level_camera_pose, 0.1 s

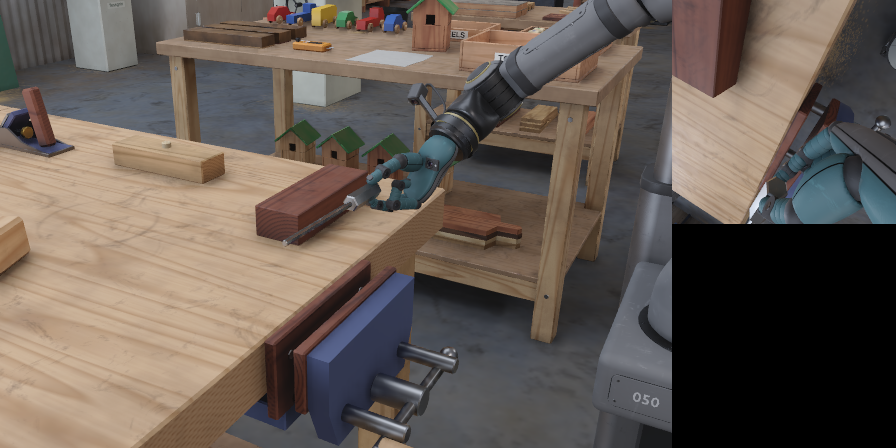R 46 308 803, -79 -7 -61, -3 100 -7, 6, tips 13 27 104, 13 53 105, 6 38 53. Camera 1288, 0 40 92, 100 0 0
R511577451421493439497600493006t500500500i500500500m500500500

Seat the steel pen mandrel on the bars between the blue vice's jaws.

R513587450421493439496600494000t502514495i502486495
